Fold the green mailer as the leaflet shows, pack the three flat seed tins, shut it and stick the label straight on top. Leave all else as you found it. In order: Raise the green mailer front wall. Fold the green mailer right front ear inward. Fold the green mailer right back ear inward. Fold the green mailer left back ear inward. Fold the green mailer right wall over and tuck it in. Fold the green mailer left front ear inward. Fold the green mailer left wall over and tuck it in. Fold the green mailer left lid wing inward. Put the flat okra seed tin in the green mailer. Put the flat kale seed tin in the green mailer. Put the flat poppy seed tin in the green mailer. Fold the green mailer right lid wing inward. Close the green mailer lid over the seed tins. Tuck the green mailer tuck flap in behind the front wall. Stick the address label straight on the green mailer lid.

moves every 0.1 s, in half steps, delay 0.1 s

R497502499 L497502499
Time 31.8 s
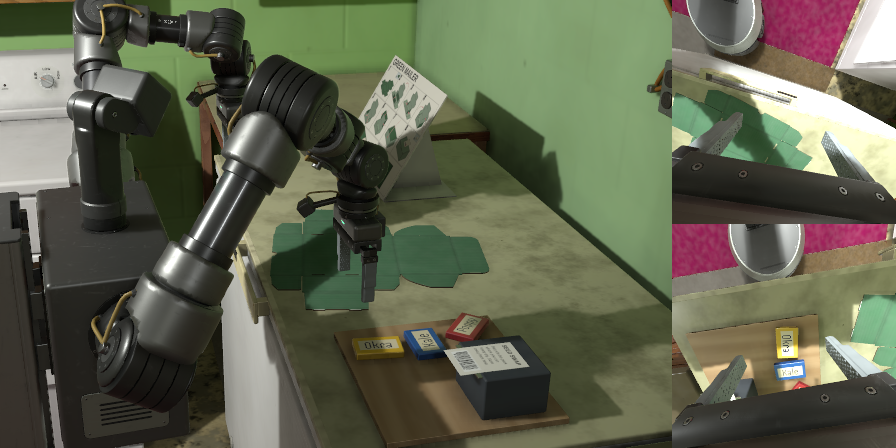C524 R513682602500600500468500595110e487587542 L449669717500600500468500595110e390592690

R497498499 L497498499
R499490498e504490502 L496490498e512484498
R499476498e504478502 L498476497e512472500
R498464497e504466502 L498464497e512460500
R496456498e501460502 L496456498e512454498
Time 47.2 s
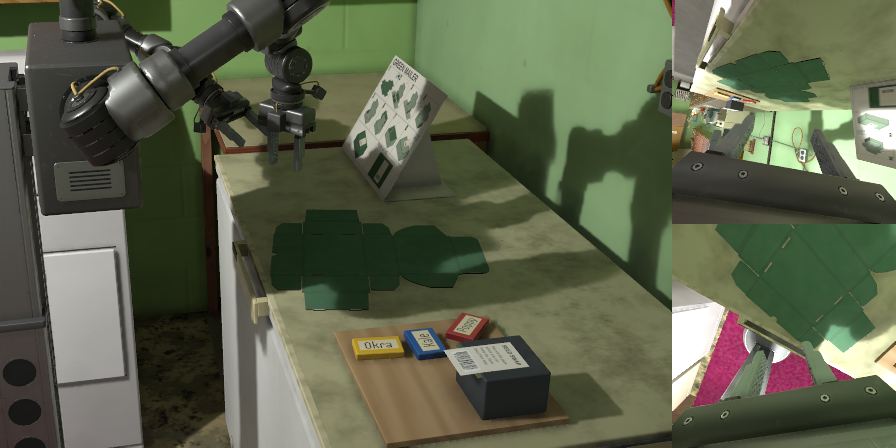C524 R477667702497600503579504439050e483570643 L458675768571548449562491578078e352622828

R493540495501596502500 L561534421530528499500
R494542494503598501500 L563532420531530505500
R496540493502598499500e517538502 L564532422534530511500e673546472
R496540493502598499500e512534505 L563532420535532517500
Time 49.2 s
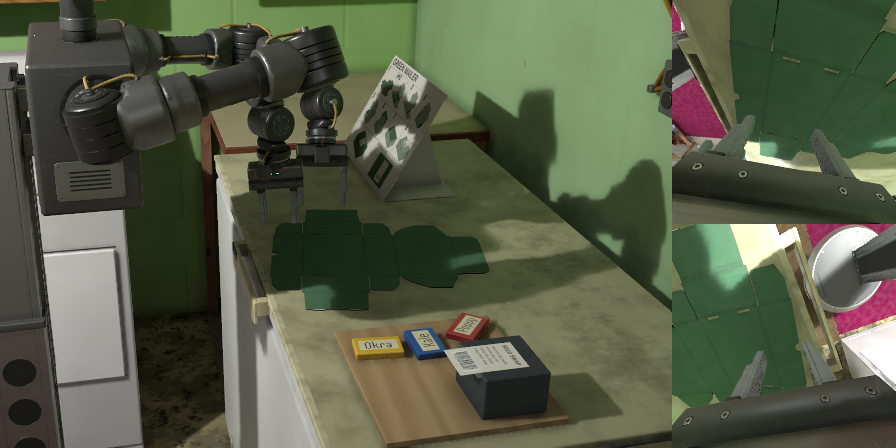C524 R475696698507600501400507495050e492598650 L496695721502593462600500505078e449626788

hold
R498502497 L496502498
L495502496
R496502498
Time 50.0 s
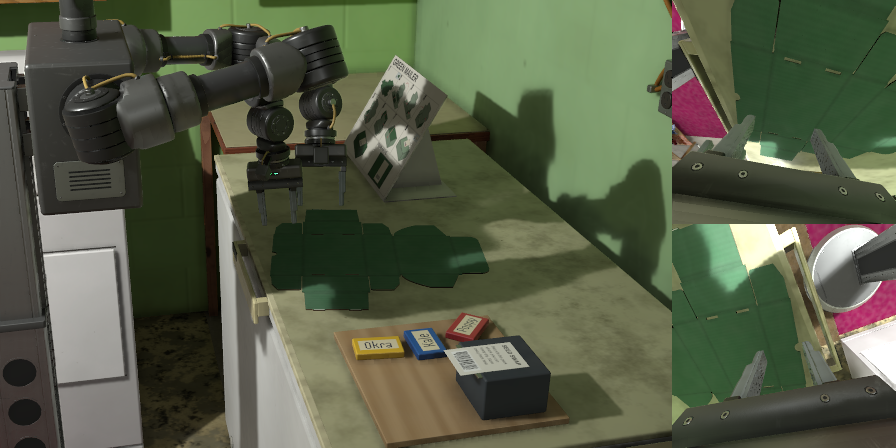C524 R474696698508600500400508495050e492598649 L495695721502593462600500505078e449626789

R496566514 L576562496
R499564514 L578562495497500499500
R495562512500502500500 L577562493495500499500
R494556510 L569558495
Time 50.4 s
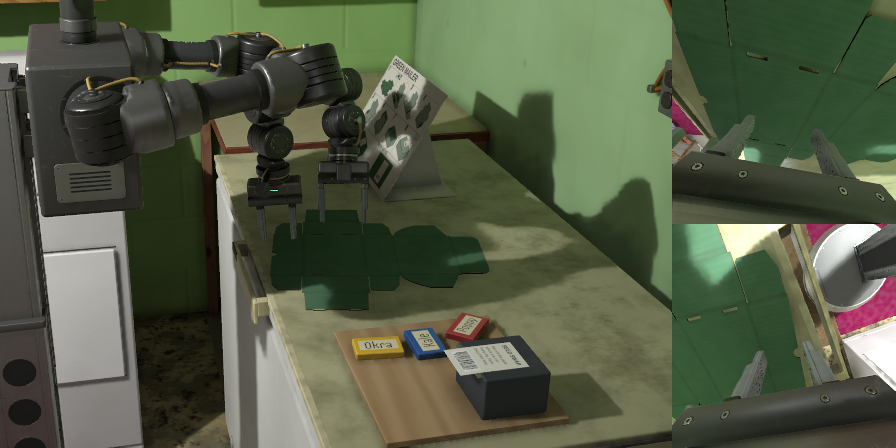C524 R474707701507600500400507496050e491608653 L509706720501592460600501504078e456629777

R494536506 L542546497
R497514502 L515532498501500497500
L500526500
L496524500
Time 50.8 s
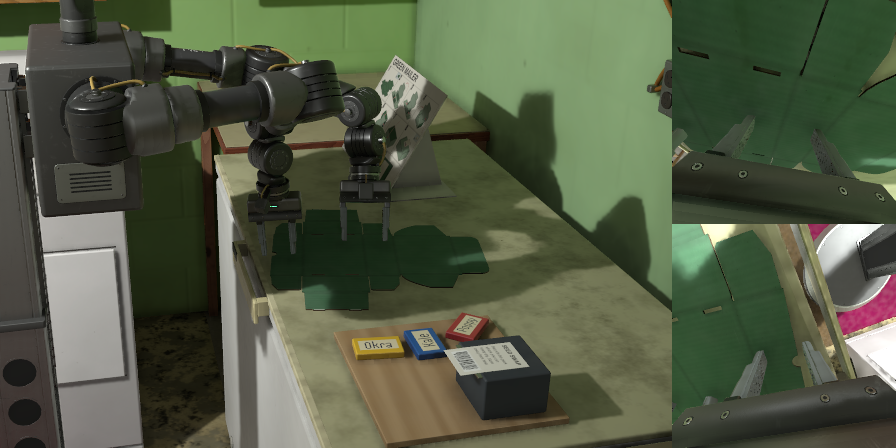C524 R474715702507600500400507497050e491614656 L520716719501591458600500503078e460634765

L496514500
L496510500500500500500
hold
hold
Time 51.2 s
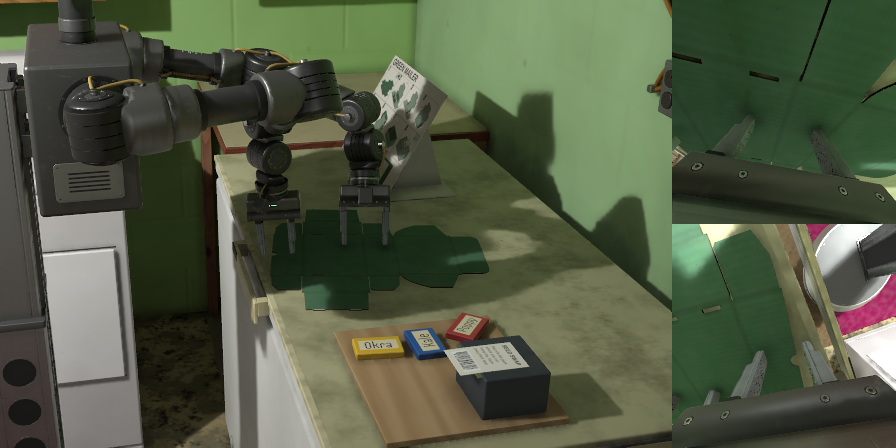C524 R473715702508600500400508497050e491614656 L519718719501591458600500503078e460635764

hold
hold
R500502500
R501502502
hold
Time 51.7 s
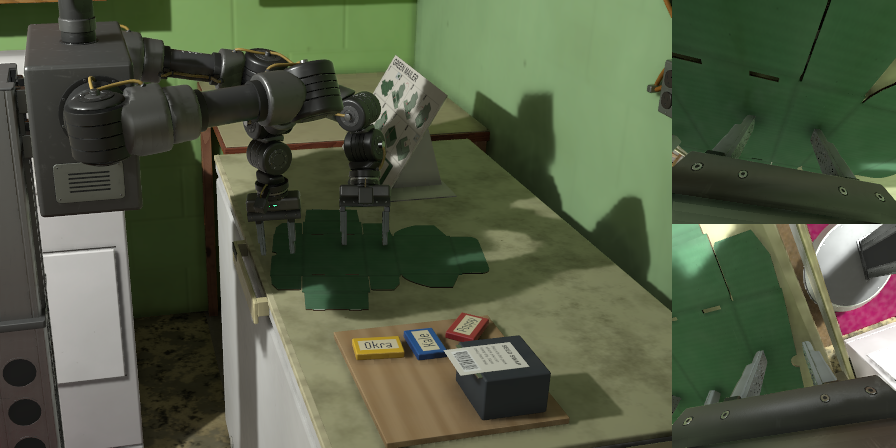C524 R473715702508600500400508497050e491614656 L519718719501590457600500503078e460635764

R500502500
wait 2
R503518501 L496518500
R505532501e501514502 L496526500
R514526501 L496528500
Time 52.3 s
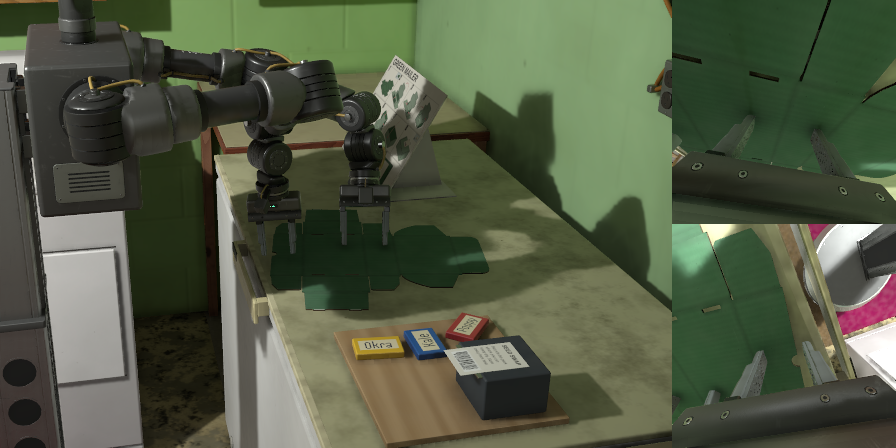C524 R474716702508600500400508497050e491615656 L519718719501590457600500503078e460635764

R523512500
R529506502 L491528501
R531506501 L487528498
R523504500 L486528499
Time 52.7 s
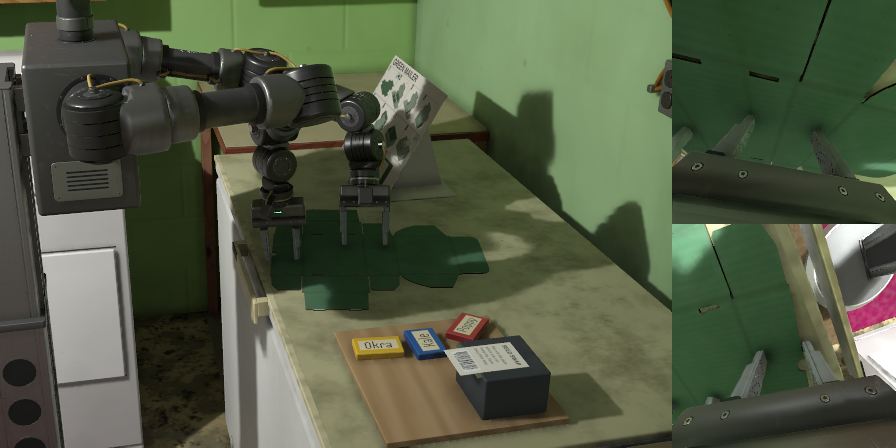C524 R476719703506600500400506496051e491617656 L519718719502590457600500503078e460635763

R523500500
R523494500 L486528499
R525488499500502493500
R525482499
